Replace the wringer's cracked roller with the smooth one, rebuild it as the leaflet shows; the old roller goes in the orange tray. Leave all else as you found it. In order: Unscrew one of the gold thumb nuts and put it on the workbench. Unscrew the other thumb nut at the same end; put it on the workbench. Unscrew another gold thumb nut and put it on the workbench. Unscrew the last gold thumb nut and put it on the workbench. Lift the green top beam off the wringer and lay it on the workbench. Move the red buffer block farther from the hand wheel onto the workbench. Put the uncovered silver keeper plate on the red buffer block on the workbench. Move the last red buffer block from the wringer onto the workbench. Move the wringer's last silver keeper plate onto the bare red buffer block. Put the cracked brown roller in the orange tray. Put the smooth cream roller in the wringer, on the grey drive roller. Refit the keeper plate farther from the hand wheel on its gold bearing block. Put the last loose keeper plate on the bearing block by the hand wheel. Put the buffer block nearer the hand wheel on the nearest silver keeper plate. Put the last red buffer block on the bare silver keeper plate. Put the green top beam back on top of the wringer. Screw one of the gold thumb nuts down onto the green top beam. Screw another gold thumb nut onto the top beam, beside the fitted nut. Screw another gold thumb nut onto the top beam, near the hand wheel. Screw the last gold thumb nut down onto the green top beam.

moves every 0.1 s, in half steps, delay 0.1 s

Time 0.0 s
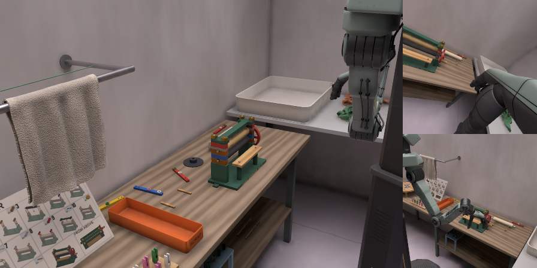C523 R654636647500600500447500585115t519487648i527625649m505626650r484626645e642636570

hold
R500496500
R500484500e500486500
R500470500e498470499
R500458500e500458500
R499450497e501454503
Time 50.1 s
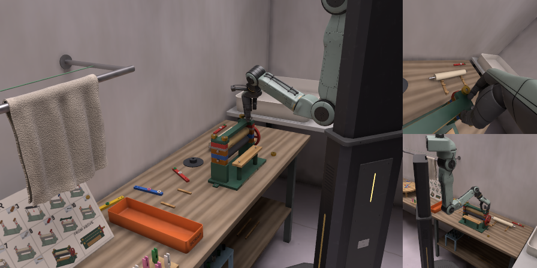C523 R548661674499600500501500600019t519529649i520580650m508552589r486548580e611625585

R467498529i500502500
R483502524
R495502513i500498500
hold
hold
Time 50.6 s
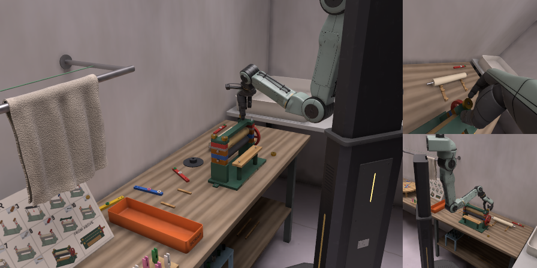C523 R543661681500600500501500600021t519529649i520585650m508552589r486548580e606624591

hold
hold
hold
R498500499
hold
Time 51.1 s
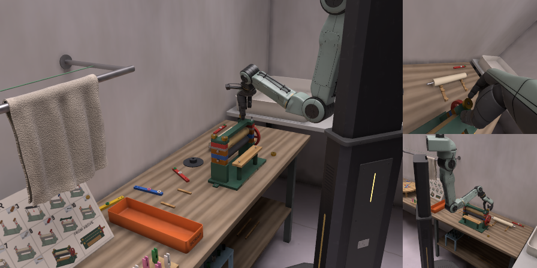C523 R543661681500600500501500600020t519529649i520584650m508552589r486548580e606624591

hold
Rt500502500i500499500
Rt500505500i500495500
Ri501492500
Rt500504500i501495500
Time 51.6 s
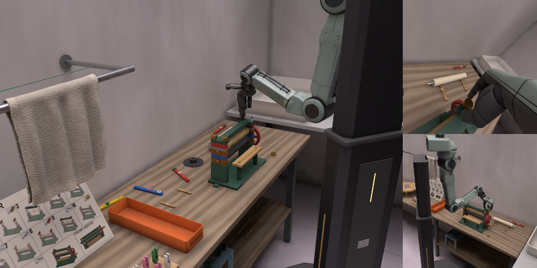C523 R543661681500600500501500600014t520533649i520580650m508552589r486548580e606624591

Rt500504500i501495500
Rt500504500i499500500
Rt500501499i500497499
Rt500507498i501491498m500500498r500500498
Rt501513496i502485496m500500496r500500496
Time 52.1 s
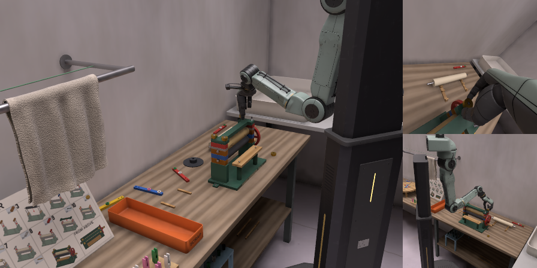C523 R543661681500600500501500600010t520536648i521578650m508552589r486548580e606624591

Rt501514496i502484495
R501500498500496500500t502515496i503484495m500500496r500500496
R501500498500474500500m500500496r500500497
R501500498500448500500m500500496r500500497
R501494498500454500500i502484495m500500496r500501497
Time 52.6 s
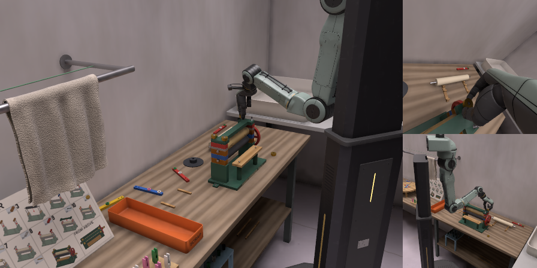C523 R543661681500600500481500598008t519537648i522576650m508553582r487548573e608624590

R501488498500478500500
R499490497m500500496r500501497
hold
Rm500501497r500501498
hold
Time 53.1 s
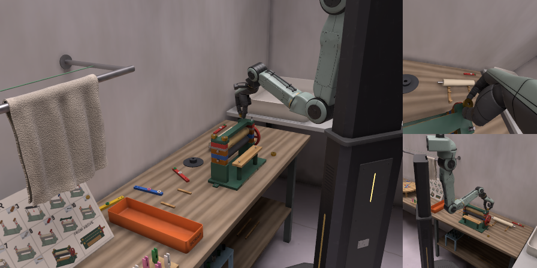C523 R543660681500600500472500596008t519537648i521576650m508553577r486550569e609624589

R500498500r500502498
R500486500
R501466498
R510460501
R523470508
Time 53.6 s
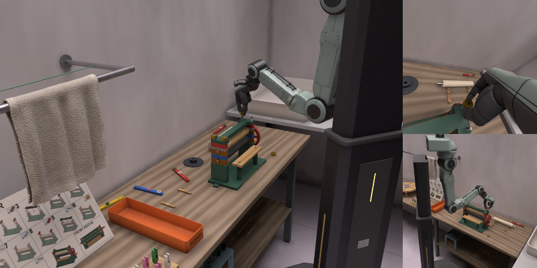C523 R543655681500600500472500596009t519537648i521576650m508554576r486552567e608624590

R548484519500502500500
R576498531
R598516536500502500500
R607528539
R607546539500502500500
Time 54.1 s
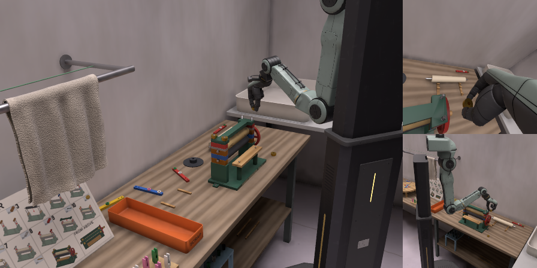C523 R562654688500600500473500596009t519537648i521576650m508554576r486552567e611625588

R601562537501504498500
R588580533501504498500
R575594528501504498500
R562606522501504498500
R547616516503504499500
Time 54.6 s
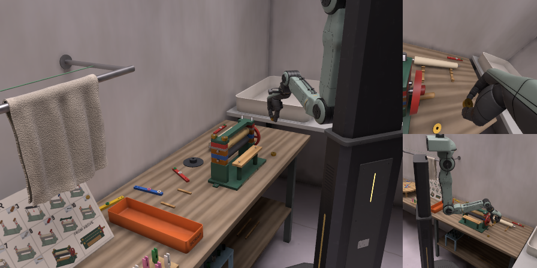C523 R588678698500600499476501597009t519537648i521576650m508554576r486552567e614625586

R534620512
R523622508503502499500
R513614505501504498500
R506598502
R502574501
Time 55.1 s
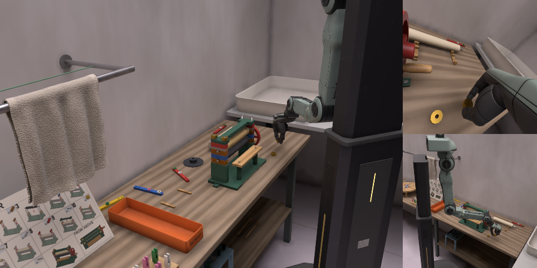C523 R594709700500600499479501598009t519537648i521576650m508554576r486552567e613624591

R500550500
R498526499
R498510499502500501500
hold
hold
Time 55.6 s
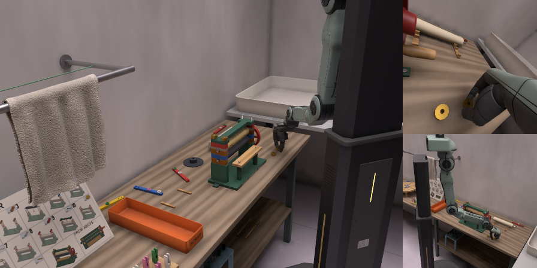C523 R594716700500600500479500598009t519537648i521576650m508554576r486552567e613624594

Rt502511497i501489497
Rt500503499i500497499
Rt500499500i500501500
hold
Ri500501500
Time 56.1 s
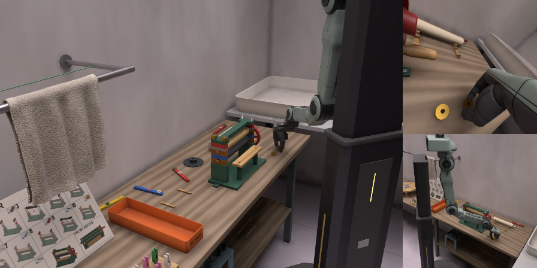C523 R594716700500600500479500598011t519535648i521577650m508554576r486552567e613624593

Rt500499500i500501500
Rt500497500i500504500
Rt500494500i499507500m500500502r500498504
Rt500493500i498508500m500500507r500498506
Rt500494500i498506500r500499506
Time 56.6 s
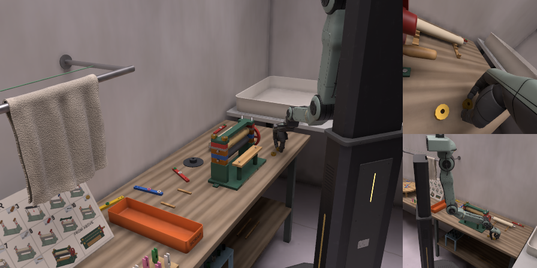C523 R594716700500600500479500598020t519529648i520583650m508553579r486550571e613624593

R500494500t500496500i499504500m500500507r500499507
R500470500500498500500t501499500i500501500m500499508r500498507
R498440499500496500500t501505500i501497500m500499506
R494412494500488500500t501512498i502490498m500499500r500500499
R487394489500482500500t500501500i500498500m500500501r500500501
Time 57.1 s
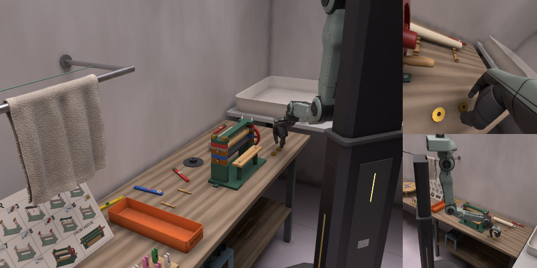C523 R594707700500600500476500597020t520529648i520585650m508552589r487548579e614624591

R479384482498476499500t499500500i499500500r500500501
R467384472498472499500t500505499i500495499m500501499r500500499
R452390460498468499500t500499500i500501500m500501501r500500501
R441400450497466501500t500495501i500502501r500500501
R431410442497466501500
